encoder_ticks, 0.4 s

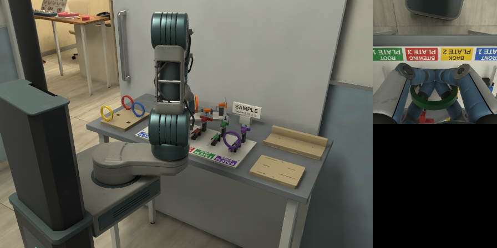R joints 51 -88 0 125 0 55 -18, 397 46 103, 0 1 -100, 58 82 1, 3, tips 0 -11 155, 10 0 156, 0 12 156, -12 0 155. Torso joints 573. Base. Camera -461 -725 682, 68 58 -45, 65 -76 1
2630,1048,2043,3471,2045,2675,1845,3,0,-11,155,10,0,156,0,12,156,-12,0,155,573,0,0,2048

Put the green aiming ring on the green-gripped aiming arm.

2732,1130,2034,3516,2050,2641,1659,0,0,9,142,-23,0,131,0,-20,131,18,0,133,573,0,0,2048
